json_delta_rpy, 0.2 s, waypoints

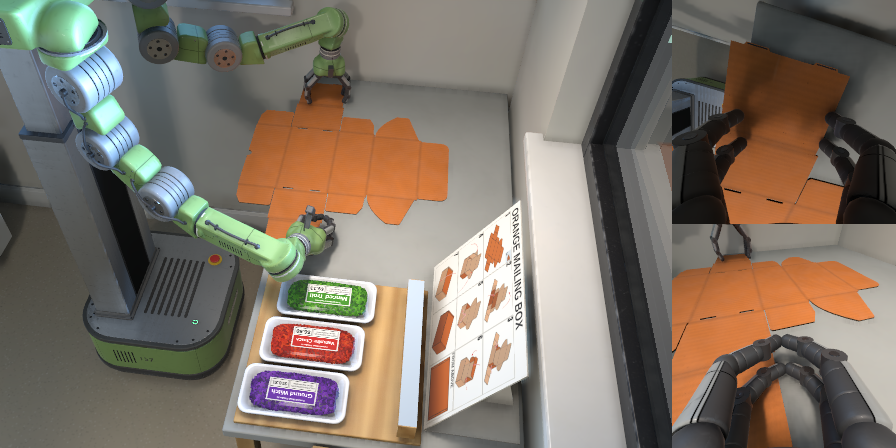R 553 -148 808, 23 85 -47, 97 -26 1, 0, tips 18 -9 146, 18 4 146, -18 8 146, -18 -5 145. L 490 375 799, -6 0 -100, 97 25 -6, 90, tips 18 54 147, 18 -53 147, -18 -53 147, -18 52 147. Base. Camera 721 -1274 2104, -8 66 -75, 99 13 1

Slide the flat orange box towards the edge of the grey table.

{"right": {"position": {"x": 2.5, "y": 0.2, "z": -2.6}, "rotation": {"roll": 0.0, "pitch": 0.2, "yaw": 0.0}, "thumb": {"thumb_x": 0.0, "thumb_y": 2.4, "thumb_z": -1.0}, "index": {"index_x": 0.0, "index_y": -3.6, "index_z": -1.2}, "middle": {"middle_x": 0.0, "middle_y": -4.1, "middle_z": -1.4}, "ring": {"ring_x": 0.0, "ring_y": 2.3, "ring_z": -0.9}}, "left": {"position": {"x": 2.6, "y": -0.2, "z": -2.0}, "rotation": {"roll": 0.0, "pitch": 0.4, "yaw": 0.0}, "thumb": {"thumb_x": 1.0, "thumb_y": -1.0, "thumb_z": 0.0}, "index": {"index_x": 0.0, "index_y": -0.3, "index_z": 0.0}, "middle": {"middle_x": 0.0, "middle_y": 0.1, "middle_z": -0.1}, "ring": {"ring_x": 0.0, "ring_y": 1.1, "ring_z": -0.1}}, "base": {"forward": -4.9, "left": 0.0, "turn_left": 0.0}}
